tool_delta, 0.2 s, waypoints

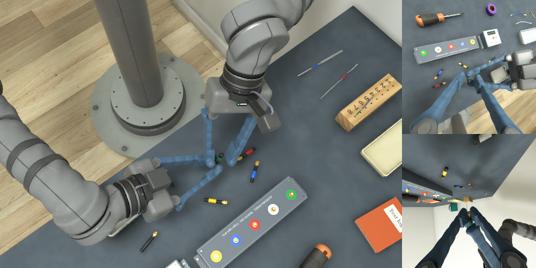R 19 708 215, 79 43 44, -48 0 88, 7. L 34 676 224, -16 87 -46, -96 -25 -14, 24. Camera 821, 0 93 37, 100 0 0

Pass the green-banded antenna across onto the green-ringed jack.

R500500500500500500499 L500500500500500500476
